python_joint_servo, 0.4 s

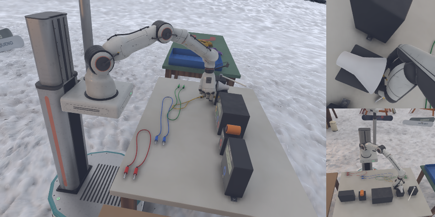R joints -37 64 55 -33 74 122, 684 430 36, 18 45 -87, -7 -88 -47, 0, tips 23 54 153, 26 81 156, 9 64 89, -14 61 79, -32 60 72. Torso joints 541. Base. Camera 459 -956 716, -6 86 -51, 99 12 8
arm.servo_j([-0.653, 1.118, 0.961, -0.579, 1.287, 2.129])
arm.gripper.move(0.000)
arm.move_thumb(0.023, 0.054, 0.153)
arm.move_index(0.026, 0.081, 0.156)
arm.move_middle(0.009, 0.064, 0.089)
arm.move_ring(-0.014, 0.061, 0.079)
arm.move_little(-0.032, 0.060, 0.072)
torso.move(0.541)
base.move(0.000, 0.000, 0.000)

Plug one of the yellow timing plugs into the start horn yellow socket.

arm.servo_j([-0.639, 1.162, 0.876, -0.592, 1.327, 2.088])
arm.move_thumb(0.029, 0.082, 0.136)
arm.move_index(0.033, 0.052, 0.137)
arm.move_little(-0.031, 0.060, 0.072)
